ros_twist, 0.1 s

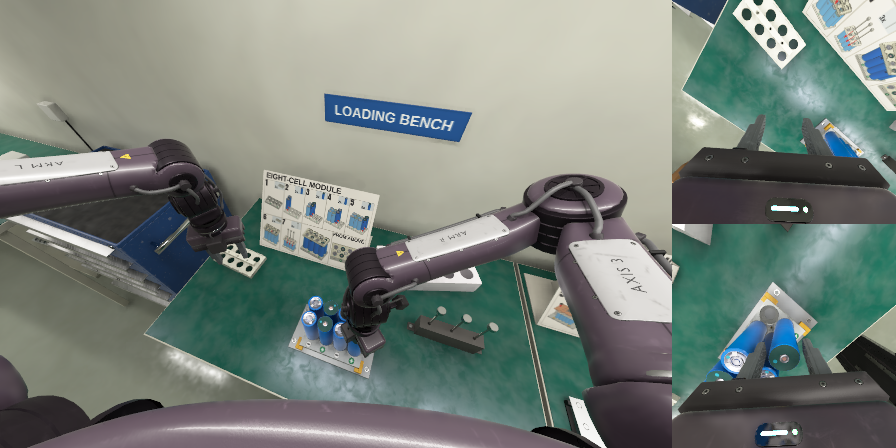R 295 -42 131, 0 0 -100, -87 -49 0, 52. L 447 298 237, 0 0 -100, 34 -94 0, 52. Base. Camera 134 6 738, 66 3 -75, 5 -100 0

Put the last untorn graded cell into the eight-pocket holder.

right_twist: {linear: {x: -0.003, y: 0.000, z: 0.087}, angular: {x: 0.00, y: 0.00, z: 0.00}}
right_gripper: {position: 0.052}
left_twist: {linear: {x: 0.000, y: 0.000, z: 0.000}, angular: {x: 0.00, y: 0.00, z: 0.00}}
left_gripper: {position: 0.052}
cmd_vel: {linear: {x: 0.000, y: 0.000}, angular: {z: 0.00}}
